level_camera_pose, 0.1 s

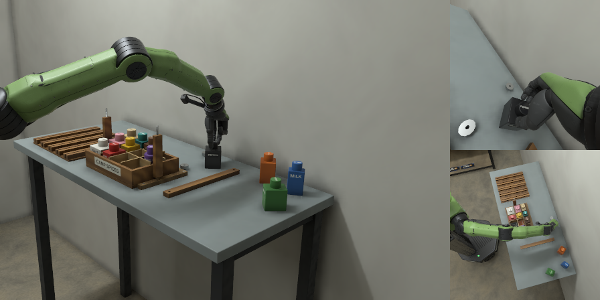R -21 475 1502, -1 100 0, 27 1 96, 40, tips 15 20 124, 24 74 125, 7 74 125, -10 40 66. Base. Camera 557, 1 32 95, 100 -4 0
R495619626499600500527501596040t500500500i500500500m500500500r500500500 B500500500

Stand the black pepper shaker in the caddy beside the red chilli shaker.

R495619626499600500526500596034t500505500i500495500m500495500
